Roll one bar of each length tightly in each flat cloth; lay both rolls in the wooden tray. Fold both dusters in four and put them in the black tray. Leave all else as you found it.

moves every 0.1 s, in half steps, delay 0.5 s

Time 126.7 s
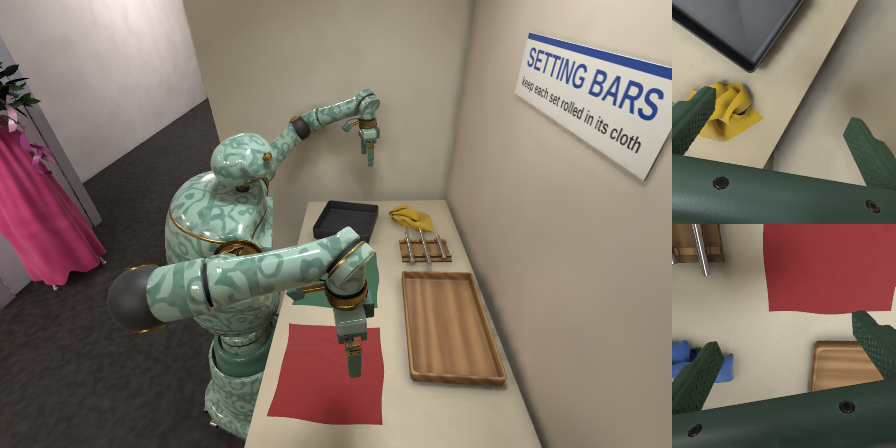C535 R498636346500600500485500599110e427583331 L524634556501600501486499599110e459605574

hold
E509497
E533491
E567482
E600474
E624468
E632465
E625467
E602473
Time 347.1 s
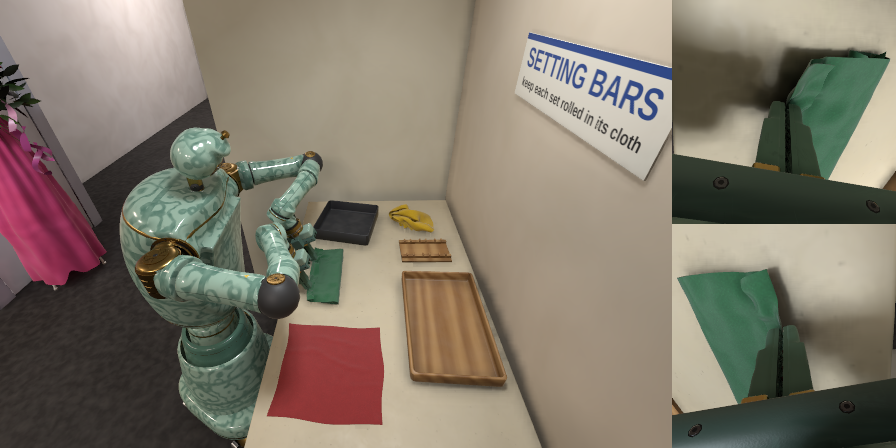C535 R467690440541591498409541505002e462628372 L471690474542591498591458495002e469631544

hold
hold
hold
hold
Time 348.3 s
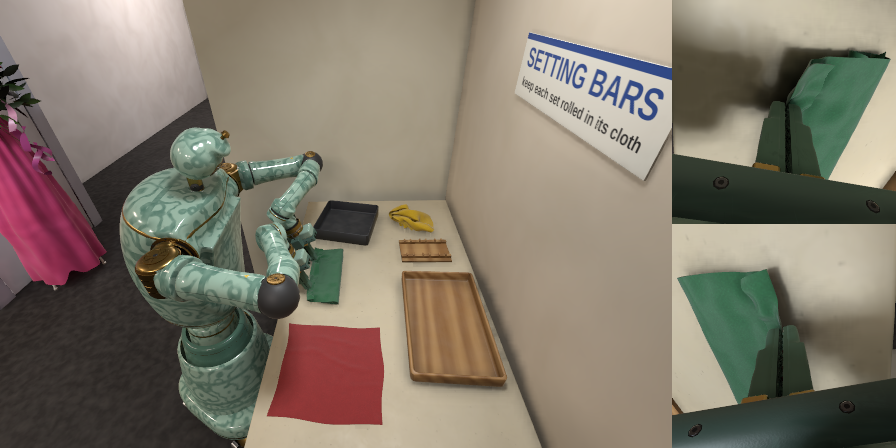C535 R467690440541591498409541505002e462628372 L471690474542591498591458495002e469630544

hold
hold
hold
hold
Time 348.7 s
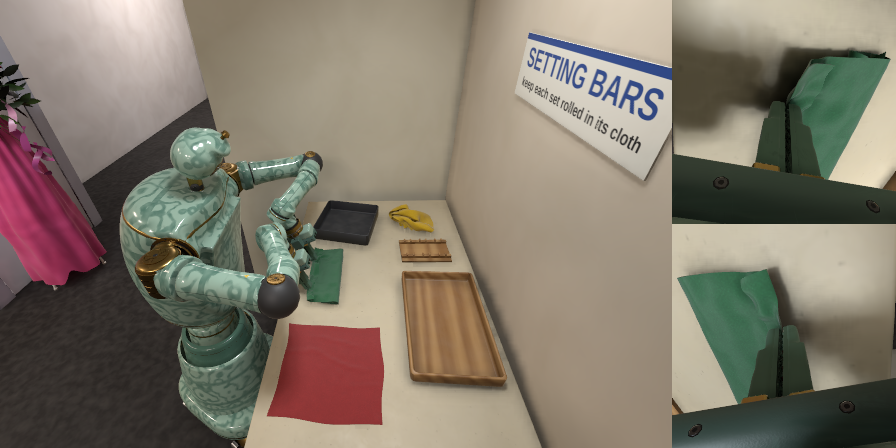C535 R467690440541591498409541505002e462628372 L471690474542591498591458495002e469630544

hold
hold
hold
hold
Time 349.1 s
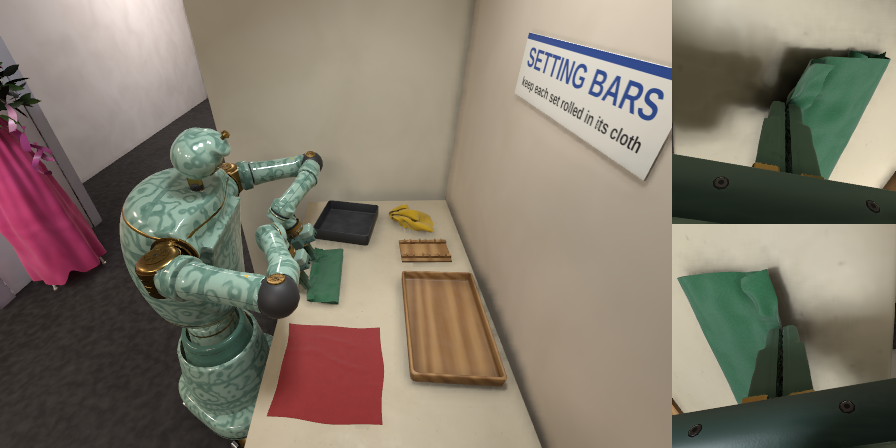C535 R467690440541591498409541505002e462628372 L471690474542591498591458495002e469630544

hold
hold
hold
hold
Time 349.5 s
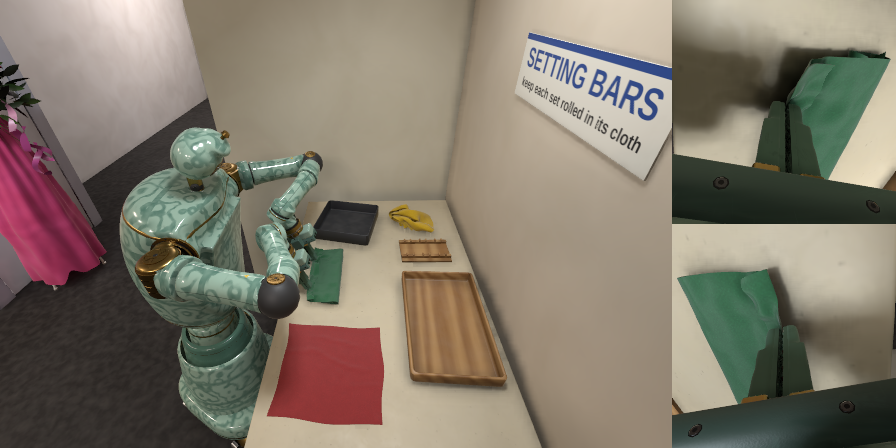C535 R467690440541591498409541505002e462628372 L471690474542591498591458495002e469630544

hold
hold
hold
hold
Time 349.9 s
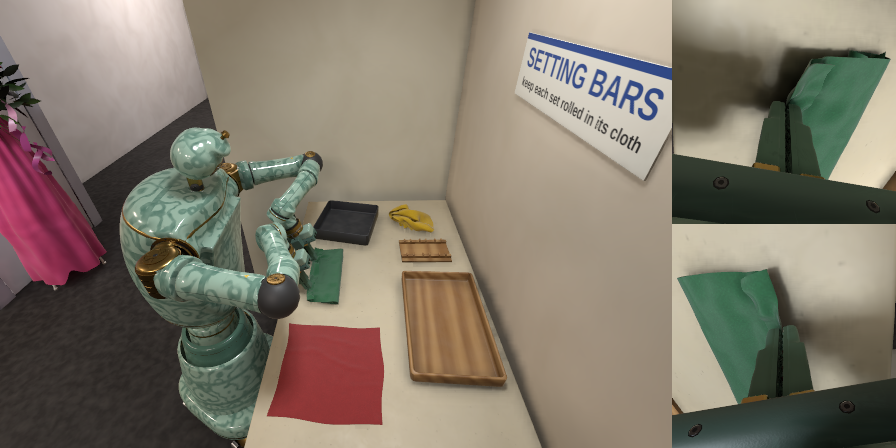C535 R467690440541591498409541505002e462628372 L471690474542591498591458495002e469630544

hold
hold
R500500502500500502510 L500498500500500504510
R502500502501500506514 L502498500499500506514
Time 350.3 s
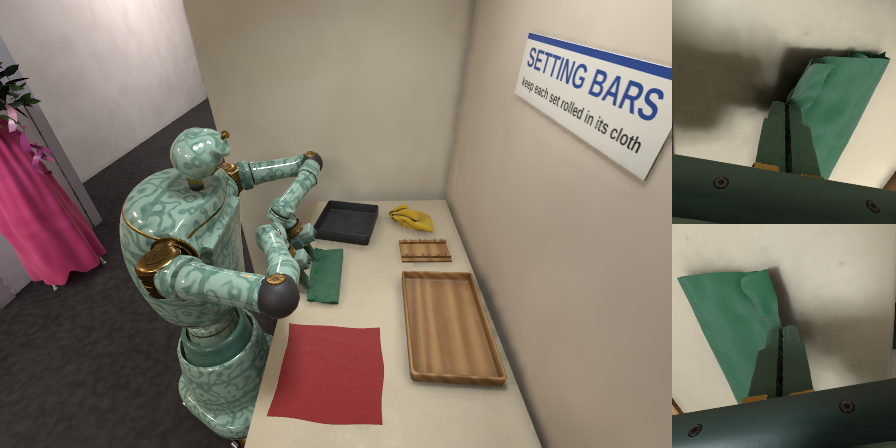C535 R467690440541591498409541505002e462628372 L471690474542591498591458495002e469630544

R504500500501500508500 L502500500499500508500
R504498500501500508508 L502500498501500508508
R502498500501500508500 L502498498501500508500
R502500500501500508508 L502498500501500508508
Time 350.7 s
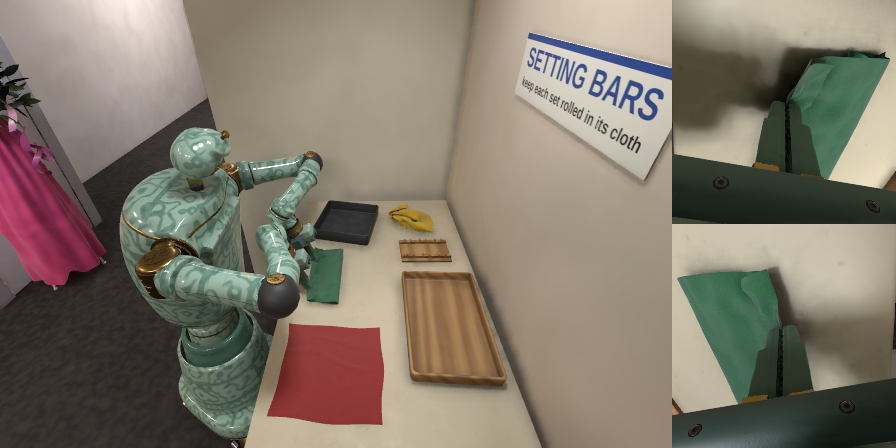C535 R467690440541591498409541505003e462628372 L471690474541591498591459495002e469630544

R502500500501498508500 L504498500499500508500
R504498502501500508500 L504498500499500508500
hold
hold
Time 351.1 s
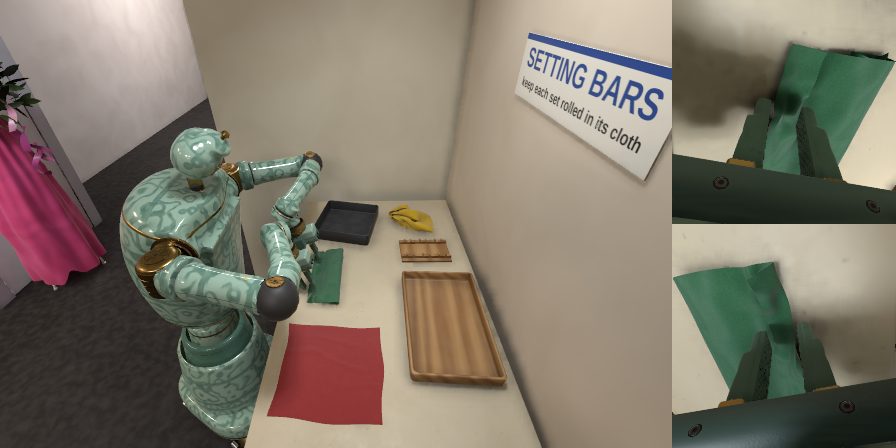C535 R468690441535594498407535505024e461628371 L471690474535594498593465495024e468631545

R498500500
hold
hold
R500500500500500504500 L498500500500500504500
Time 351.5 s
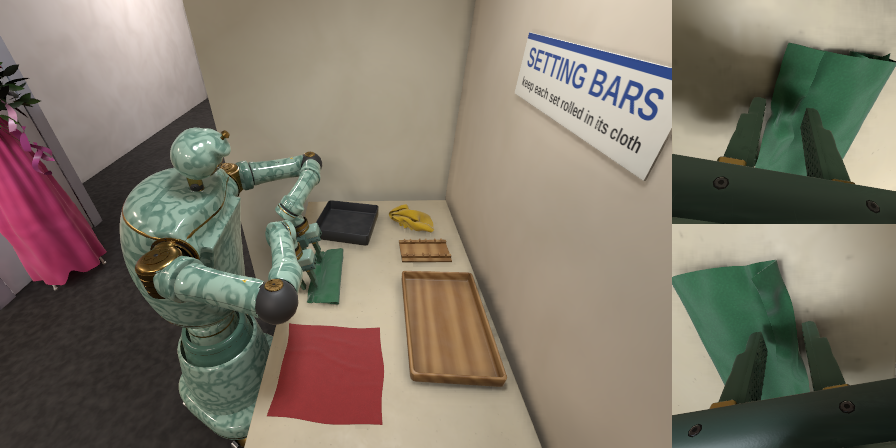C535 R469690441530595499405530505032e461629370 L472690474530595498595470495032e468632546

R500502500499500508500 L498502500501500508500
R500502500501500510500 L500504500501500510500
R498502500501500510500 L500502498501500510500
R498502500501500510500 L500500500501500510500
R498502500501500510500 L498502500501500510500
R498502500501500510500 L498502500499500508500
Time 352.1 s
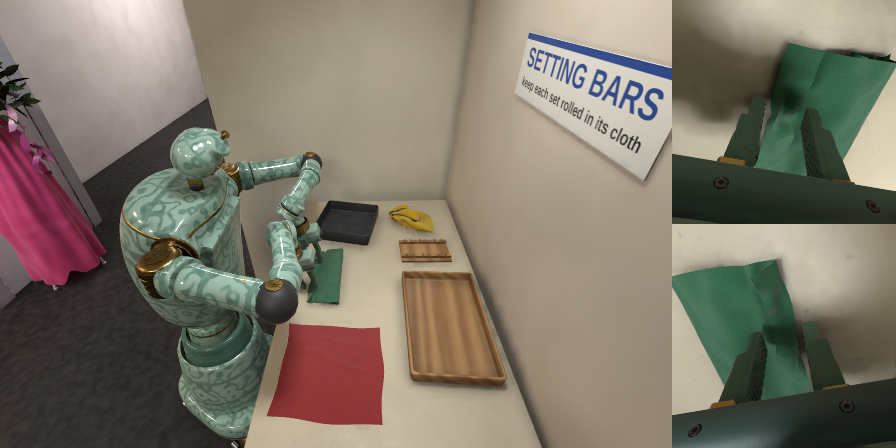C535 R469690441529596499405529505032e461629370 L472690474529596498595471495032e468632546

R500502500501500508500 L498502500499500508500
R500502500501500508500 L500502500501500510500
R500502500501500510500 L500502500501500510500e500496500
R498502500501500510500 L498502500501500510500
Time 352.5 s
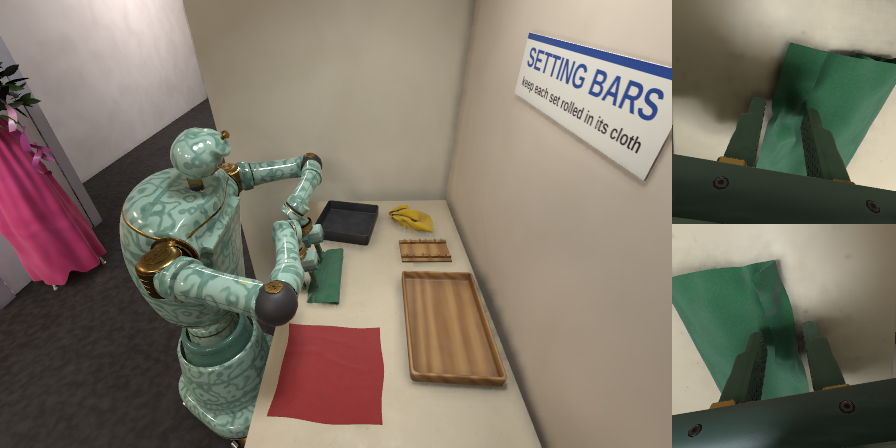C535 R469691441522597499403522505032e461630369 L472690474522598499597478494032e468633546

R498502500501500510500 L498502500501500510500
R498502500499500510500 L498502500499500510500
R498500500499498508500 L500502500499500508500
R498500502501500508500 L498502502501500508500
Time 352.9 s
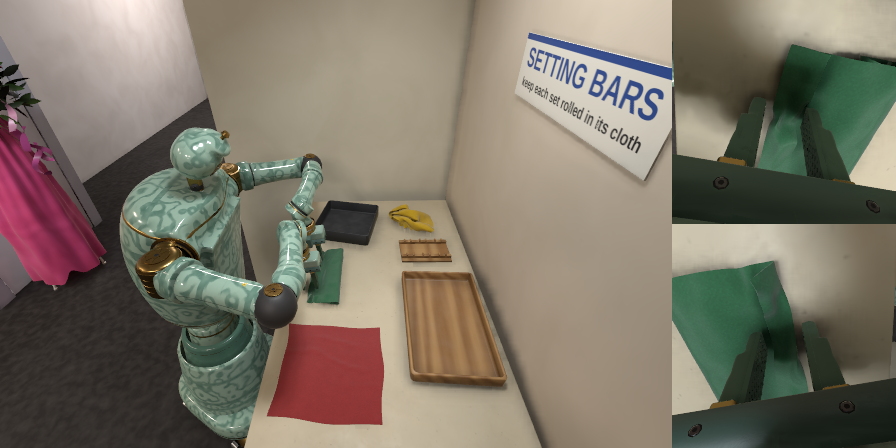C535 R469692441516599499401516505032e460631368 L472691474515599499599485495032e468634546

R498502502501500510500 L496500500501500510500
R496502500501500510500 L496500500501500510500
R494502499501500510500 L494502501501500510500
R486502501501500508500 L488502501501500508500
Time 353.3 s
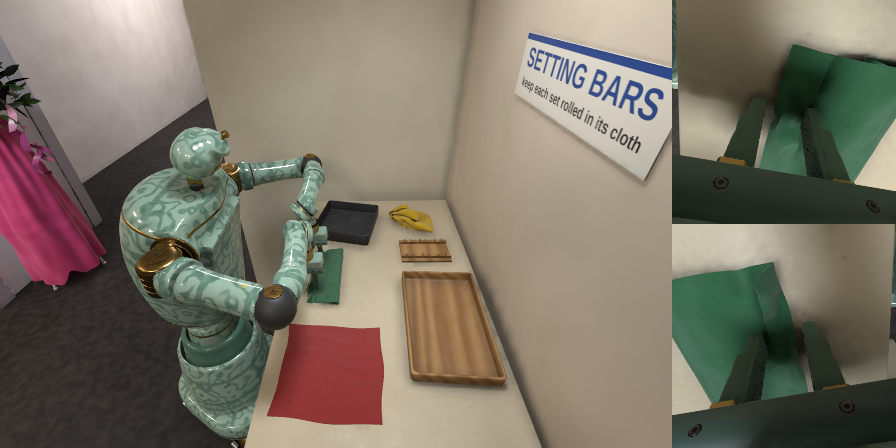C535 R469692441508600500400508505032e460632368 L472692474508600499600492494032e468634546

R480502502499500506500 L480502500499500506500
R476500502500500504500 L474502502500500504500
R472498501 L472500503
R472498501 L472498503
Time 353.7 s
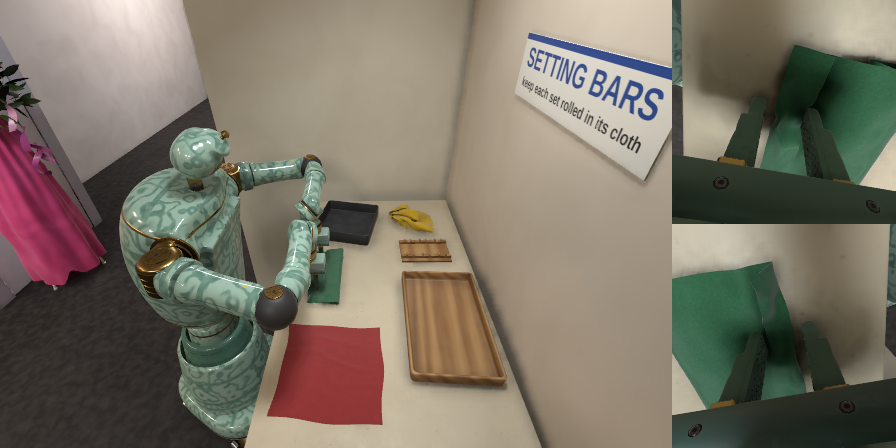C535 R468693441501600500400501505032e460633369 L472692474501600500600499494032e468635546

R472498501 L472498501
R472500503 L472500501
R472500501 L472500501
R472500501 L472498501
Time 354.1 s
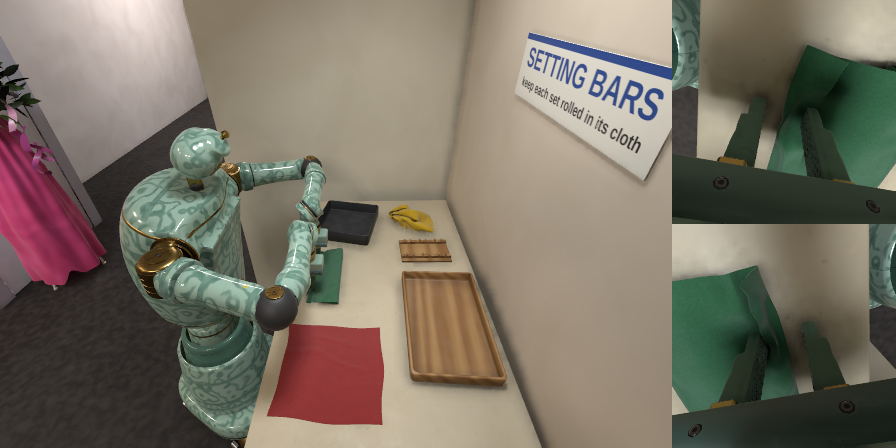C535 R465693441496600500400496505032e460633369 L468693474496600500600504494032e468636546

R474498502 L474498502
R482498502 L482500500
L492500501
R498500500
